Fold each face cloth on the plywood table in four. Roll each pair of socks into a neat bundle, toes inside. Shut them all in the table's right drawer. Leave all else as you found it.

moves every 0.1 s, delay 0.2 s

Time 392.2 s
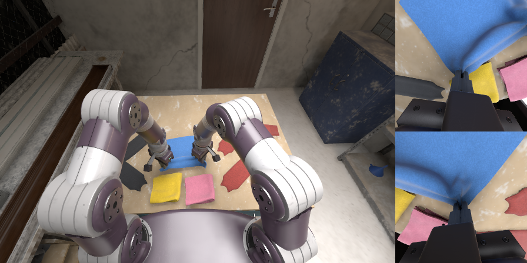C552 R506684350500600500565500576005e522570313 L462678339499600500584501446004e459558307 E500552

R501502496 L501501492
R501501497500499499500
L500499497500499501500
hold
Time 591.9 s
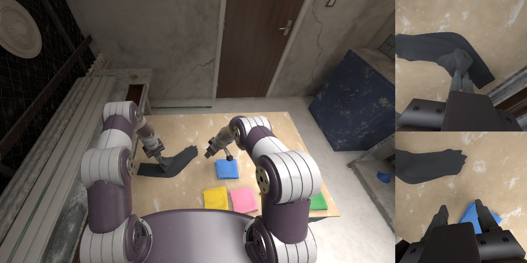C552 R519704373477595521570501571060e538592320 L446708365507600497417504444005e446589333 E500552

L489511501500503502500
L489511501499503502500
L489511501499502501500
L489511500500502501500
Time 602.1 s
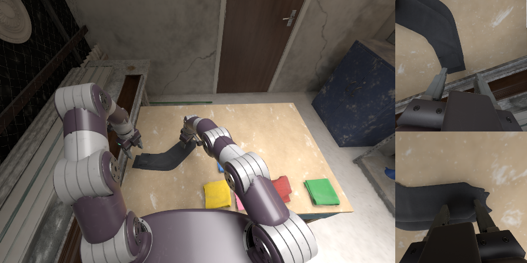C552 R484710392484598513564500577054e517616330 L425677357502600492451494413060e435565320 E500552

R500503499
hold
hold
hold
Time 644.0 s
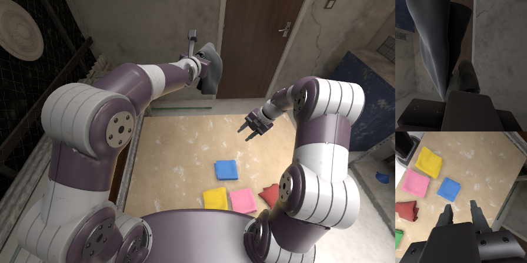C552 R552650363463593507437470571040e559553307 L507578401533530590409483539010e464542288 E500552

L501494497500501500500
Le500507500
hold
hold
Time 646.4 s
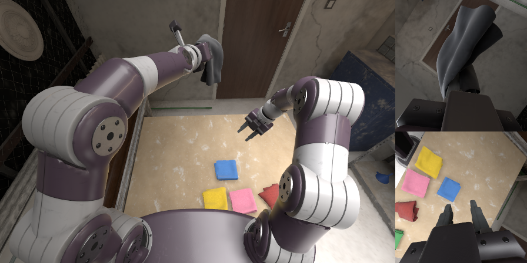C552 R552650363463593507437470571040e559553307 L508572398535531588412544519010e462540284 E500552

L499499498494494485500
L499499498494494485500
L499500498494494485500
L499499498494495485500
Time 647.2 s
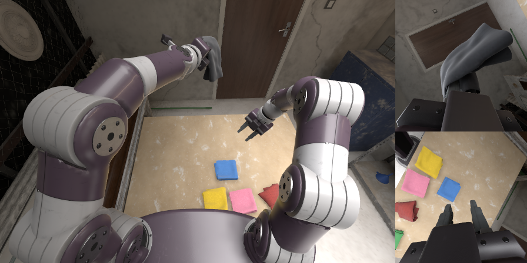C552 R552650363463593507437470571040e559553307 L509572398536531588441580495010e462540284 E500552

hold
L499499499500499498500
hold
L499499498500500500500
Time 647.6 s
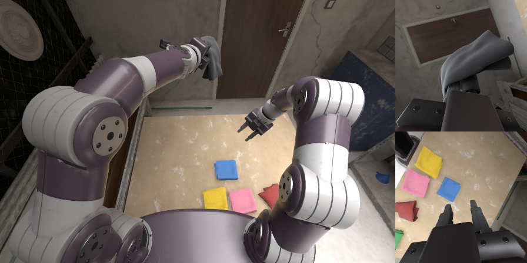C552 R552650363463593507437470571040e559553307 L508572398536532588450586490010e462540284 E500552

L499499498
hold
hold
hold
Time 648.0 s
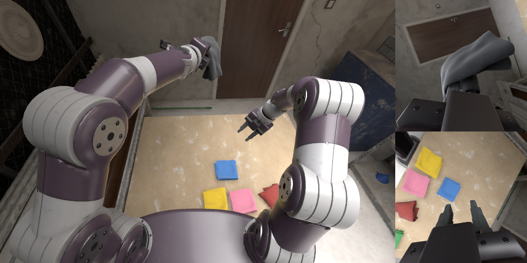C552 R552650363463593507437470571040e559553307 L509572398536532588450586489010e462540284 E500552

hold
L499499498499499496500
L499499498497497492500
L499499498496496489500
L499499499494495486500
L499499499494494484500
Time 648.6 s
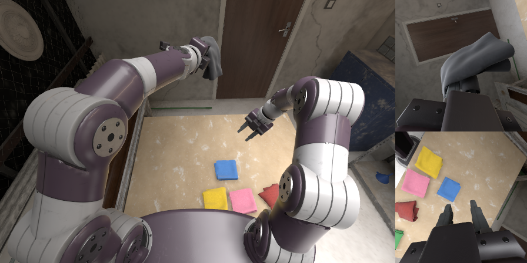C552 R552650363463593507437470571040e559553307 L509572398536531588455588487010e462541284 E500552

L499500498494494484500
L499499498494494484500
L499499498494494484500
L499500498494494484500
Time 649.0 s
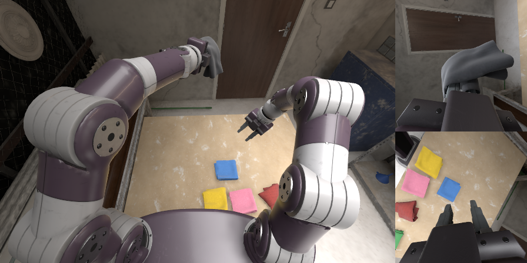C552 R552650363463593507437470571040e559553307 L509572398536531588477594476010e462541284 E500552

L499500498494494484500
L499499498494495485500
L499499499493495485500
L499500499493494484500
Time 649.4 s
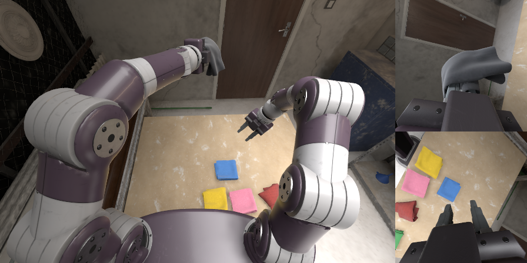C552 R552650363463593507437470571040e559553307 L509572398535531588503594466010e462541284 E500552

L499500498494494484500
L499499498494494484500
L499500498494494484500
L500500498494494484500
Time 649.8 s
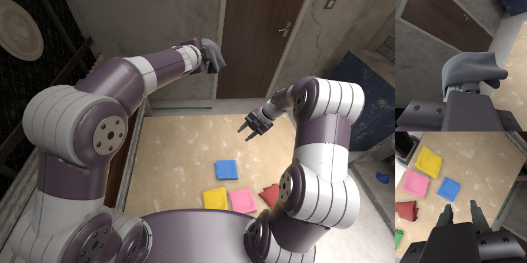C552 R552650363463593507437470571040e559553307 L508572398536532588527586458010e462540284 E500552

L500499498494494484500
L499499498494494484500
L499499498494495484500
L499499498494495484500
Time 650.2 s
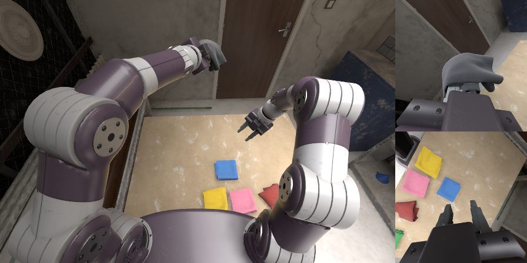C552 R552650363463593507437470571040e559553307 L509572398535531588551572454010e462541284 E500552

L500500498494494485500
L500499498495495488500
L500499498497497491500
L499499498498499495500
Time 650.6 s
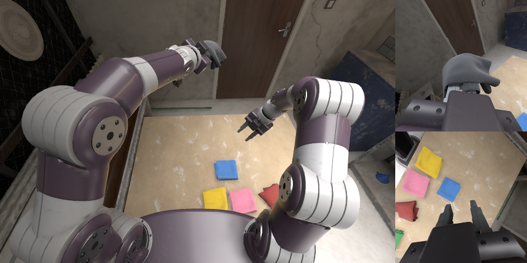C552 R552650363463593507437470571040e559553307 L508572398535531588570554453010e462541284 E500552

hold
L500500499500500500500
L500499499
hold
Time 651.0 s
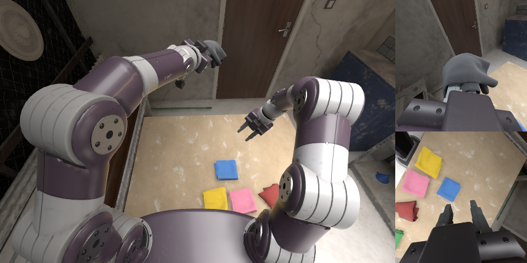C552 R552650363463593507437470571040e559553307 L508572398536532588575546453010e462540284 E500552

hold
L499499498
hold
hold
hold
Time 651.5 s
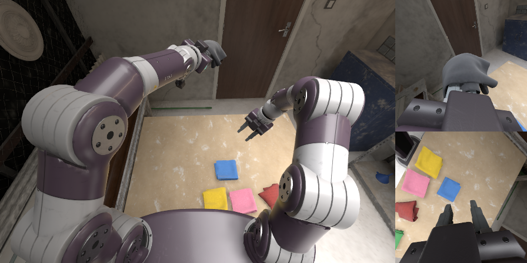C552 R552650363463593507437470571040e559553307 L508572398536532588575546453010e462540284 E500552

L500502499
L502518502499501499500
L505549506498503499500
L507583507497506499500
L506610501496507498500
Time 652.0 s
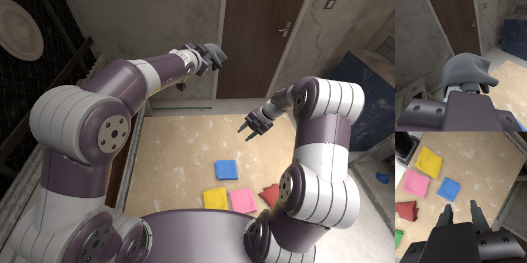C552 R552650363463593507437470571040e559553307 L509578400537532587575545451010e463541286 E500552

L502625487494507497500
Re500499500 L495626469494507495500e506553533
Re500499501 L490610456494506494500e502553525
Re500499501 L488588453494504494500e500546518
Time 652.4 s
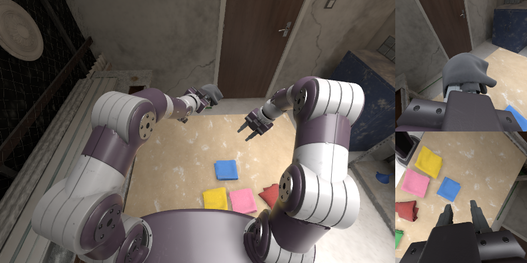C552 R552650363463593507437470571040e559553306 L512626398546537580570540441010e467556300 E500552

L490558462496502495500
L494531477
L498511491
L500501498499500500500
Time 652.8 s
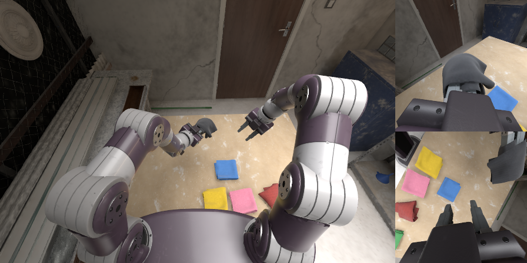C552 R552649363463593507437470571040e560551307 L508659382553539575570530435010e467574309 E500552

hold
hold
hold
hold
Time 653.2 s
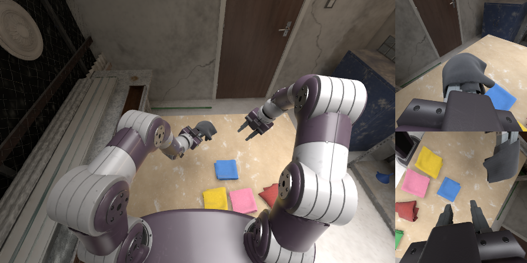C552 R552649363463593507437470571040e559552307 L508661381553539575570530435010e467575309 E500552

hold
hold
L499499499
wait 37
R495497501500499499540e498496505
R490496505501499498540
R485496509503498497538
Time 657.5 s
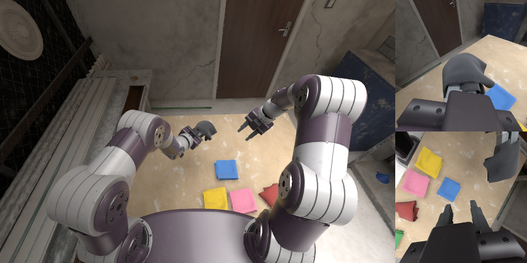C552 R552650363463593507437470571041e559552307 L507661381553539575570530435010e467576309 E500552

R480496511503497497500
R478494513504497496500
R478496512504497496500
R479497511504496497500
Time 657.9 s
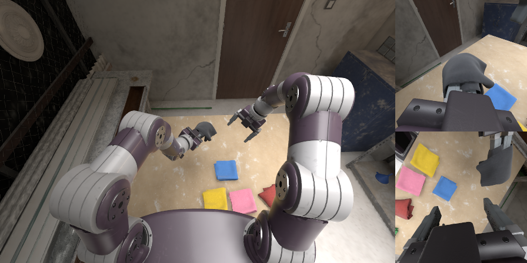C552 R545649368467594508433470568094e556552309 L507662381553539575570530435010e468577310 E500552

R479498511503496497500
R478499511502497497500
R478500511502498497500
R478501510502498497500
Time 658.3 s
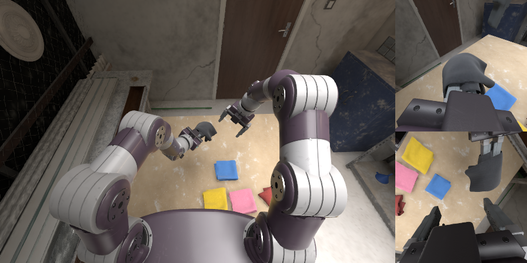C552 R536649374472595511428471563094e550552310 L507662381553539575570530435010e468577310 E500552

R477501510502498497500
R477502509502498498500
R478503509502498498500
R478505509502498497500
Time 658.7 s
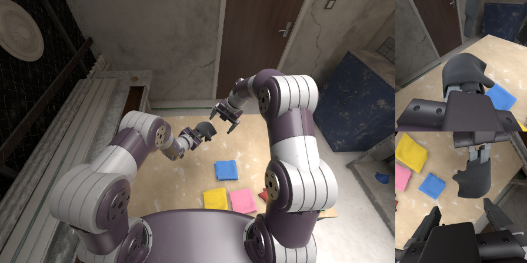C552 R526650379476596512424474560094e544555313 L508662381553539575570530435010e468577310 E500552

R478505509502498497500
R482504506502498498500
R487503504
R493501502
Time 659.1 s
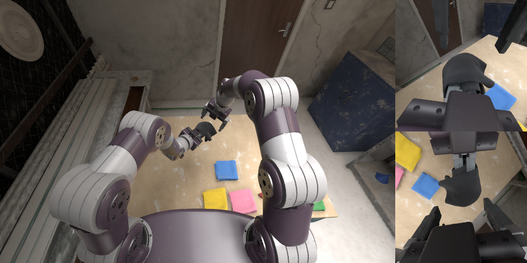C552 R516652383480597514421476557094e538558316 L508662381553539575570530435010e468577310 E500552

R498500499
R500499498500500500500
hold
R500499499
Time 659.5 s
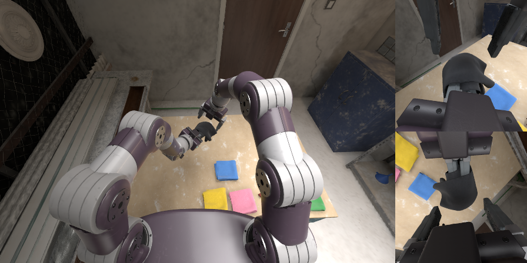C552 R514653384480597514421475556094e536560317 L508662381553539575570530435010e468577310 E500552

hold
hold
hold
R501499499
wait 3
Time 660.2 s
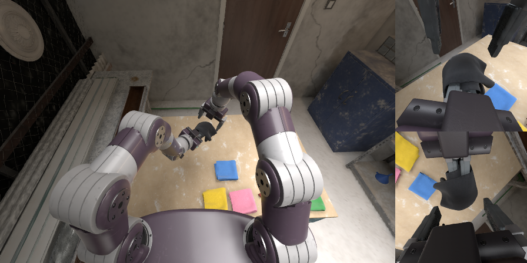C552 R514653384480597514421476556094e536560318 L508662381553539575570530435010e468577310 E500552

R500503499
R500506499
R499510499
R499513499
R499515499
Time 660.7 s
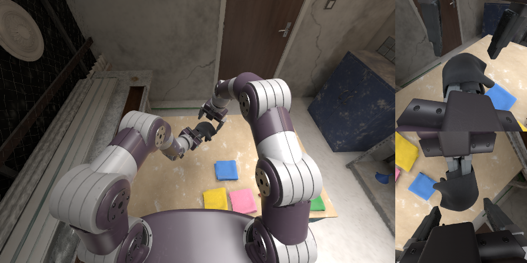C552 R514655384480597514421476556094e536561318 L508662381553539575570530435010e468577310 E500552

R498515500
R498515500
R498514500
R498514500
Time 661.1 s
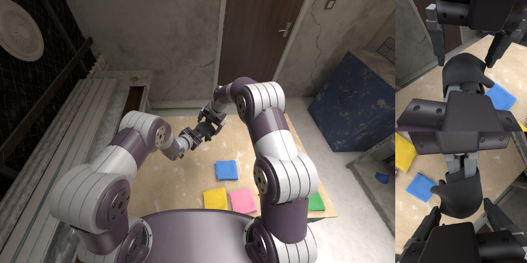C552 R513662385480597514421476556094e535564321 L508662381553539575570530435010e468577310 E500552

R497514500
R497514501
R497514501
R497511501
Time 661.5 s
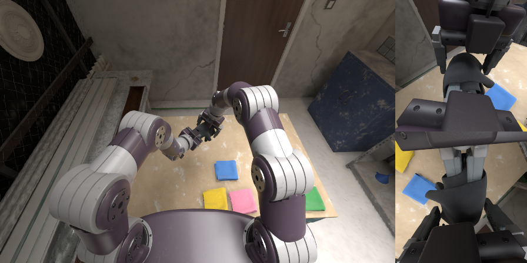C552 R512669385480597514421476556094e534569323 L508662381553539575570530435010e468577310 E500552

R498507501
R499503500
hold
hold
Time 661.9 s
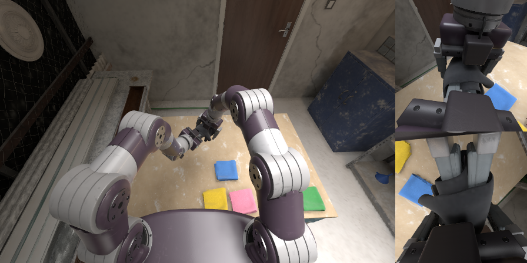C552 R511673386480597514421476556094e533572325 L508662381553539575570530435010e468577310 E500552

hold
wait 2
R498499500500500500490
R497499501500500500490
R498499500500500500490
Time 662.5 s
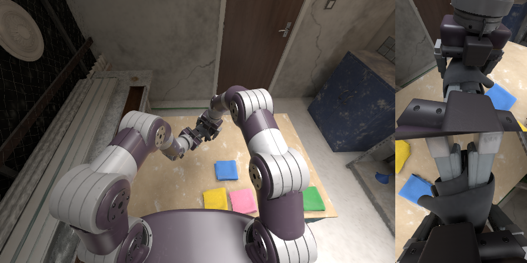C552 R511673386480597514421476556094e533573325 L508662381553539575570530435010e468577310 E500552

R499499499501500500490
R500498499501500500490 L500499499
R500498499500500500490
R500499499500500500490
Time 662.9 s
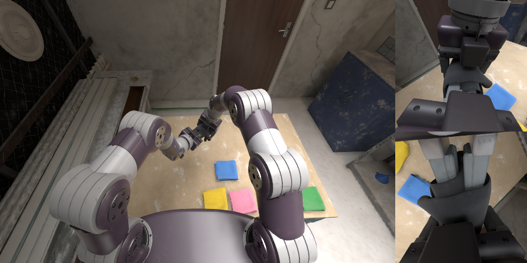C552 R510673387480597514421475556073e533573325 L508662381553539575570530435010e468577310 E500552

R500500499500500500490
R500499499500500500490
R500499499500500500494
hold
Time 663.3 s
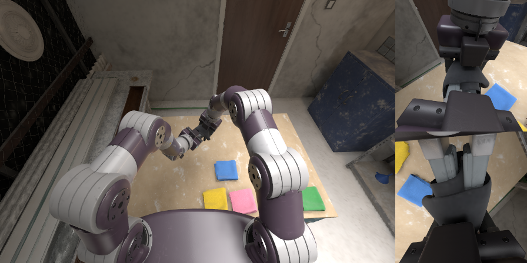C552 R510674387480597514421476556053e533573325 L508662381553539575570530435010e468577310 E500552

R500499498500500500497
hold
hold
R499499499500499500460
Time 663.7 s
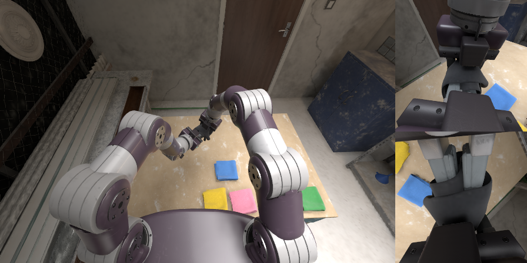C552 R510673387480597514421476556046e533573325 L508662381553539575570530435010e468577310 E500552

R499499500500499500490
R499499499500500500490
R499499499501500500490
R500499499501500500490
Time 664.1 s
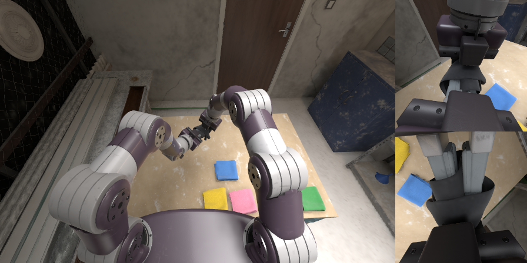C552 R510673387480597514421476556036e533573326 L507662381553539575570530435010e468577310 E500552

R500499499500500500490
R499499499500500500490
R499499499500500500490
R500499498500500500490
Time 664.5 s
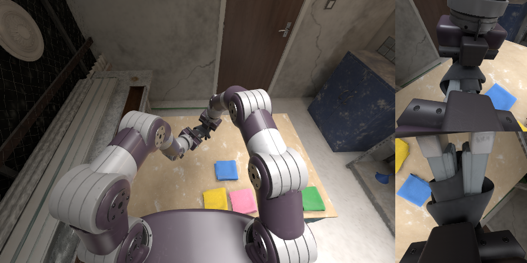C552 R510674387480597514421476556019e533573326 L507662381553539575570530435010e468577310 E500552

R500499498500500500490
R500499499500500500491
hold
hold
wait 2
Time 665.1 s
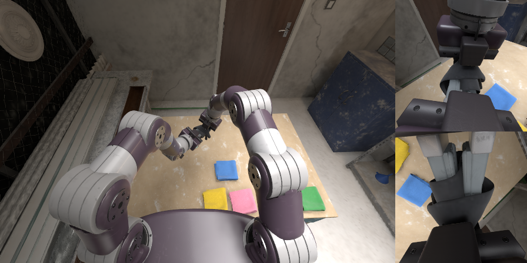C552 R510674387480597514421475556018e533573326 L507662381553539575570530435010e468577310 E500552

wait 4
L500499499500501500514
L500499499500501500506
L501499499500500500500
hold
hold
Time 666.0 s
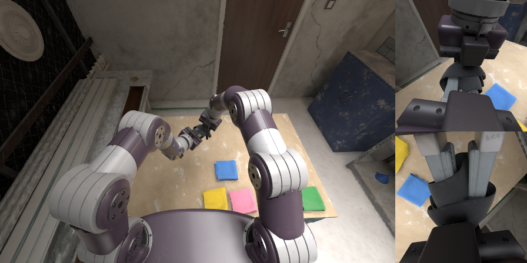C552 R510674387480597514420475555018e533573326 L507662381554539575570530435016e468577310 E500552

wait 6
L500499497
L499498496
Re499500501 L497497494e497500494
L496496492e495498492
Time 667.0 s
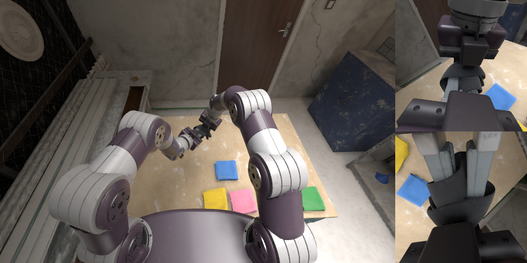C552 R510674387480597514420475555018e533573326 L507662380553539575570530435016e468576309 E500552

L495494491e495496492
R500499498 L494494490e495496492
Re500500500 L494495490e495497491
R500499499 L494495491e495497492
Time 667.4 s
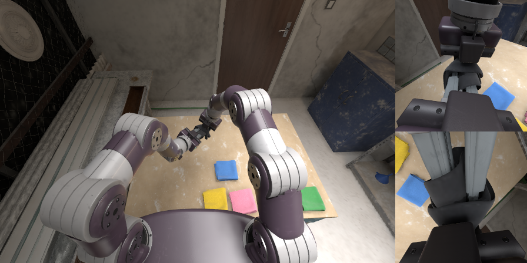C552 R510673387480597514421475556017e533573326 L506661378553539575570530435016e466575306 E500552

L494494491e495496492
L494494490e495495491
L493494489e495495492
L493494488e495495492
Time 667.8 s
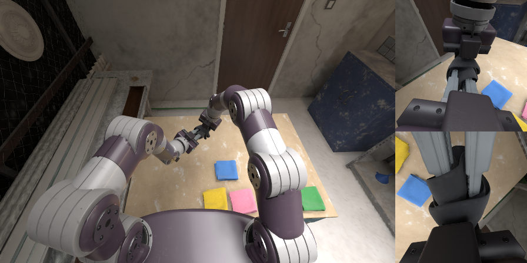C552 R510673387480597514421476556017e533573326 L503658374553539575570530435016e464573302 E500552

L493494488
L493494488
L492494487
L492493488
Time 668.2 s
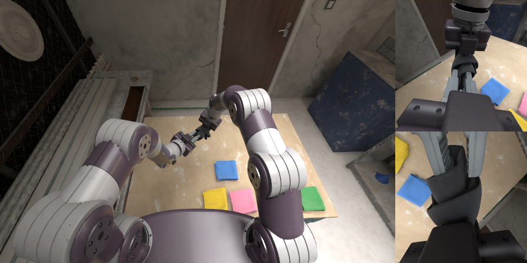C552 R510673387480597514421476556017e533573326 L500656370553539575570530435016e462571298 E500552

L494493490
L496495492
L498498495
hold
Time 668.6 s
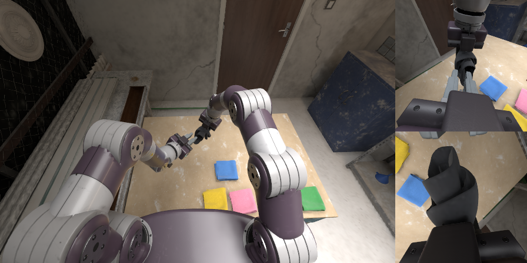C552 R510673387480597514421476556017e533573326 L496654365553539575570530435016e460568295 E500552

hold
hold
hold
hold
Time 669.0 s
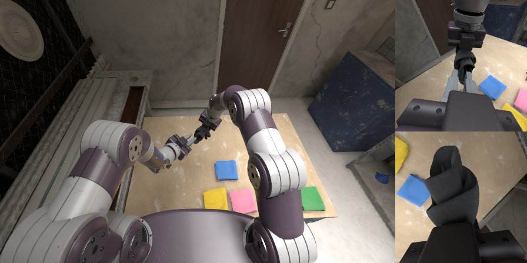C552 R510673387480597514421476556017e533573326 L496654364553539575570530435016e459567294 E500552

hold
L501498499
hold
hold
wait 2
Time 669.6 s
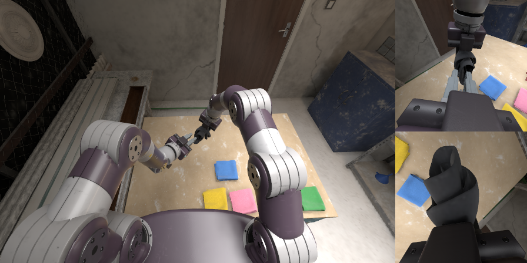C552 R510673387480597514421476556017e533573326 L496653364553539575570530435016e459567294 E500552

hold
B498499500
B494494500
B487488501
B480482501
B474477501
B468471502
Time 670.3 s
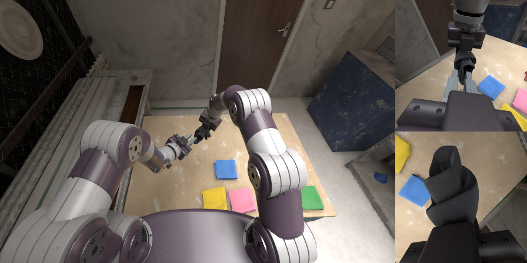C552 R511674386480597514420476556017e534573324 L496654363554539575570529435016e461567292 E500552

B462466503
B457462503
B454460502
B452457503
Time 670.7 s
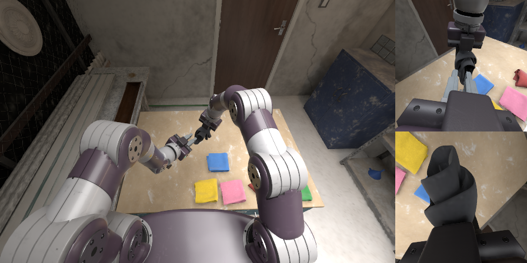C552 R511673387480597514421476556017e533573325 L496653363554539575570530435016e460567293 E500552

B450455503
B449454503
L501500499 B448454503
B449455503
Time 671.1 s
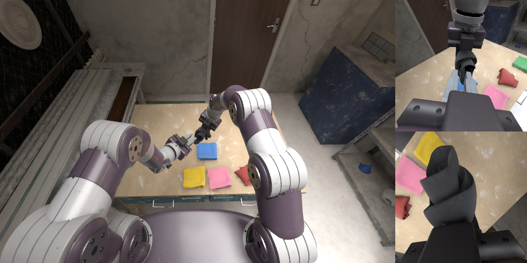C552 R510673387480597514421476556017e533573326 L496653364553539575570530435016e460567294 E500552

B452457503
B454459503
B458463502
B462467502
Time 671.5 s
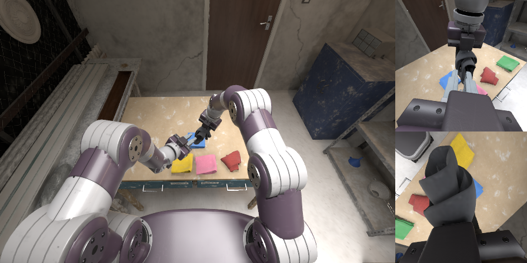C552 R510673388480597514421475556017e532573327 L496653364553539575570530435016e459567295 E500552

B468471502
B474476501
B480482501
B486488501
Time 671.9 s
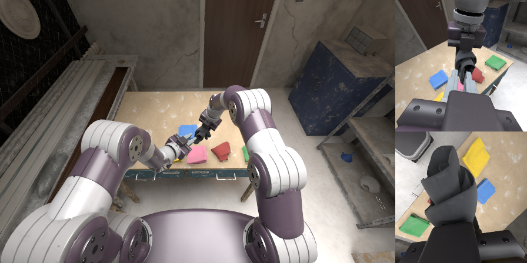C552 R510673388480597514421475556017e532573327 L496653365553539575570530435016e459567296 E500552

hold
R497500501500500499500
hold
hold
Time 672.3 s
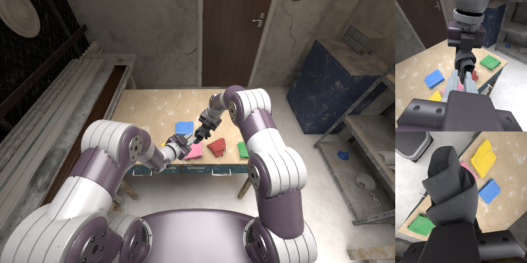C552 R510673388480597514421475556017e531573327 L495653365553539575570530435016e458567296 E500552

hold
hold
hold
hold
